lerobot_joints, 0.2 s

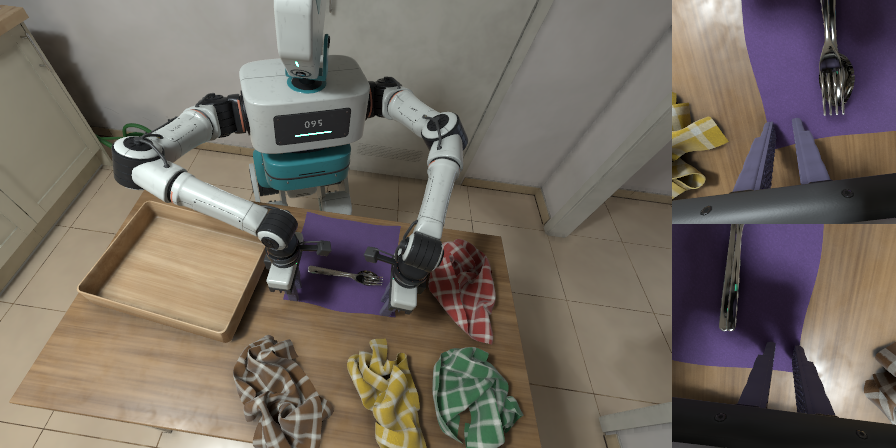R joints 112 30 -111 92 -70 75 -10, 500 -126 17, 3 8 -100, 91 -41 0, 22. L joints 109 6 -124 50 -50 80 -81, 591 83 18, -4 -7 -100, -91 41 0, 22. Torso joints 197. Base. Camera 870 -168 800, -56 20 -80, 26 96 6
{"right_j1.pos": 112.2, "right_j2.pos": 30.4, "right_j3.pos": -111.4, "right_j4.pos": 91.5, "right_j5.pos": -69.9, "right_j6.pos": 75.5, "right_j7.pos": -9.8, "right_grip.pos": 18, "left_j1.pos": 109.5, "left_j2.pos": 6.2, "left_j3.pos": -124.0, "left_j4.pos": 49.9, "left_j5.pos": -49.6, "left_j6.pos": 79.7, "left_j7.pos": -80.7, "left_grip.pos": 18, "t1.pos": 196.5, "forward.pos": 0.0, "left.pos": 0.0, "turn_left.pos": 0.0}

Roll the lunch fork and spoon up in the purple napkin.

{"right_j1.pos": 111.9, "right_j2.pos": 30.3, "right_j3.pos": -111.5, "right_j4.pos": 91.3, "right_j5.pos": -70.1, "right_j6.pos": 75.2, "right_j7.pos": -9.8, "right_grip.pos": 18, "left_j1.pos": 109.3, "left_j2.pos": 6.2, "left_j3.pos": -124.0, "left_j4.pos": 50.0, "left_j5.pos": -49.7, "left_j6.pos": 79.5, "left_j7.pos": -80.6, "left_grip.pos": 18, "t1.pos": 196.5, "forward.pos": 0.0, "left.pos": 0.0, "turn_left.pos": 0.0}
